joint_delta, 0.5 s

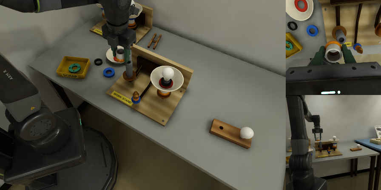R joints -29 11 93 0 76 -11, 413 122 189, 0 1 -100, 64 -77 -1, 44. Torso joints 294. Camera 320 -379 661, 20 53 -83, 95 -32 2

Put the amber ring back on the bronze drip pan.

R529530482497484476494
